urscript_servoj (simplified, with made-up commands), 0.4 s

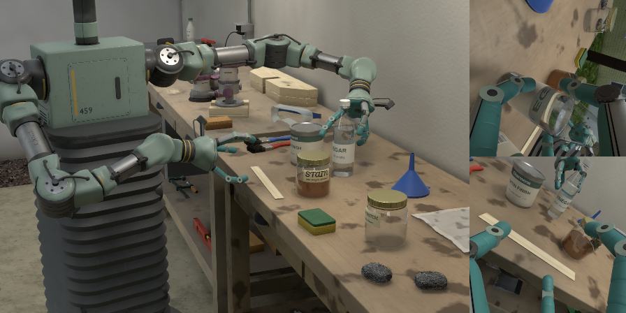R joints 53 2 -81 108 -157 37 -77, 340 305 92, 7 97 -23, 100 -7 0, 105, tips 0 -61 146, 52 30 146, -52 30 146. L joints 39 93 -53 61 -52 85 -84, 411 629 114, 57 -54 -62, 73 0 68, 80, tips 0 27 146, 23 -13 147, -79 -46 142. Torso joints 283. Camera 1903 -570 664, -84 46 -30, 48 87 -2
right: servoj([0.9215, 0.0331, -1.4148, 1.8865, -2.7342, 0.6440, -1.3521])
right: rq_move(67)
right: set_thumb([0.000, -0.061, 0.146])
right: set_index([0.052, 0.030, 0.146])
right: set_middle([-0.052, 0.030, 0.146])
left: servoj([0.6829, 1.6294, -0.9244, 1.0720, -0.9116, 1.4801, -1.4689])
left: rq_move(111)
left: set_thumb([0.000, 0.027, 0.146])
left: set_index([0.023, -0.013, 0.147])
left: set_middle([-0.079, -0.046, 0.142])
set_torso([0.283])

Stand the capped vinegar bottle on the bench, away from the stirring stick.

right: servoj([0.9210, 0.0339, -1.4144, 1.8886, -2.7357, 0.6453, -1.3519])
right: rq_move(66)
right: set_index([0.053, 0.031, 0.146])
right: set_middle([-0.053, 0.030, 0.146])
left: servoj([0.6803, 1.8039, -1.0400, 1.0878, -0.7893, 1.6036, -1.6258])
left: set_index([0.023, -0.014, 0.147])
left: set_middle([-0.080, -0.046, 0.143])
